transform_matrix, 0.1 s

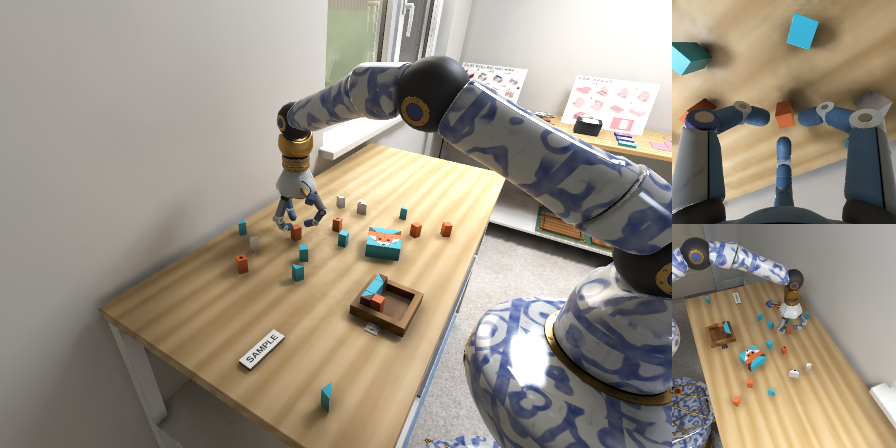R 666 -108 40, 0 0 -100, 91 42 0, 35, tips 0 -26 133, 22 13 132, -22 13 133. Base. Camera 247 479 489, 40 -75 -52, -87 -50 5
matrix: -0.423 0.906 0.002 0.666 0.906 0.423 -0.004 -0.108 -0.005 0.000 -1.000 0.040; gripper: 0.035; thumb: 0.000 -0.026 0.133; index: 0.022 0.013 0.132; middle: -0.022 0.013 0.133
base: 0.000 0.000 0.000

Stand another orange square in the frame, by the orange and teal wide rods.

matrix: -0.423 0.906 -0.001 0.666 0.906 0.423 0.004 -0.108 0.004 0.001 -1.000 0.036; gripper: 0.029; thumb: 0.000 -0.020 0.133; index: 0.018 0.011 0.132; middle: -0.017 0.010 0.133
